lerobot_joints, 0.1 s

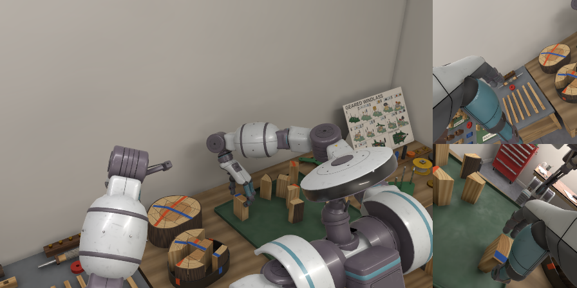R joints 119 20 -107 63 121 -109 -146, 759 -123 111, -1 0 -100, -99 -15 1, 77, tips 21 9 153, 30 107 155, 6 106 154. L joints 107 94 -31 122 100 -100 31, 433 476 515, 0 0 -100, -100 0 0, 119, tips 21 14 152, 30 -130 154, 6 -130 154. Torso joints 460. Base. Camera -606 812 1368, 73 -44 -52, -52 -85 -1
{"right_j1.pos": 118.6, "right_j2.pos": 20.3, "right_j3.pos": -106.8, "right_j4.pos": 63.5, "right_j5.pos": 120.9, "right_j6.pos": -109.3, "right_j7.pos": -146.0, "right_grip.pos": 65, "right_thumb_x.pos": 21.3, "right_thumb_y.pos": 9.0, "right_thumb_z.pos": 153.3, "right_index_x.pos": 29.9, "right_index_y.pos": 106.6, "right_index_z.pos": 154.8, "right_middle_x.pos": 6.0, "right_middle_y.pos": 106.4, "right_middle_z.pos": 154.4, "left_j1.pos": 107.0, "left_j2.pos": 93.8, "left_j3.pos": -31.1, "left_j4.pos": 122.4, "left_j5.pos": 99.9, "left_j6.pos": -100.3, "left_j7.pos": 30.9, "left_grip.pos": 100, "left_thumb_x.pos": 21.4, "left_thumb_y.pos": 13.7, "left_thumb_z.pos": 151.9, "left_index_x.pos": 29.9, "left_index_y.pos": -129.6, "left_index_z.pos": 153.6, "left_middle_x.pos": 5.8, "left_middle_y.pos": -130.1, "left_middle_z.pos": 154.5, "t1.pos": 460.3, "forward.pos": 0.0, "left.pos": 0.0, "turn_left.pos": 0.0}

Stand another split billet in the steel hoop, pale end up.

{"right_j1.pos": 118.6, "right_j2.pos": 20.3, "right_j3.pos": -106.8, "right_j4.pos": 63.5, "right_j5.pos": 120.9, "right_j6.pos": -109.3, "right_j7.pos": -146.0, "right_grip.pos": 57, "right_thumb_x.pos": 21.3, "right_thumb_y.pos": 14.0, "right_thumb_z.pos": 153.3, "right_index_x.pos": 29.9, "right_index_y.pos": 102.6, "right_index_z.pos": 154.8, "right_middle_x.pos": 6.0, "right_middle_y.pos": 101.5, "right_middle_z.pos": 154.4, "left_j1.pos": 107.1, "left_j2.pos": 93.8, "left_j3.pos": -31.1, "left_j4.pos": 122.4, "left_j5.pos": 99.9, "left_j6.pos": -100.3, "left_j7.pos": 30.9, "left_grip.pos": 100, "left_thumb_x.pos": 21.4, "left_thumb_y.pos": 13.7, "left_thumb_z.pos": 151.9, "left_index_x.pos": 29.9, "left_index_y.pos": -129.6, "left_index_z.pos": 153.6, "left_middle_x.pos": 5.8, "left_middle_y.pos": -130.1, "left_middle_z.pos": 154.5, "t1.pos": 460.3, "forward.pos": -0.1, "left.pos": 0.0, "turn_left.pos": 0.0}
